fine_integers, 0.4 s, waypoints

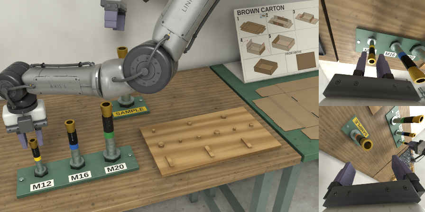R 481 -1 301, -8 41 -91, -25 87 41, 94. L 504 422 130, 0 0 -100, -74 -67 0, 28. Base. Camera -68 915 672, 33 -77 -55, -92 -39 -1
48058,-69,30078,4174,-30190,-6627,9400,50357,42218,13011,-28680,12782,53,2791,0,0,0

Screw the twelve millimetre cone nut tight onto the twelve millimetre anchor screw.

48049,-72,30077,4174,-30188,-6627,9400,50292,42234,12962,-28670,12811,52,1036,-4,-3,0
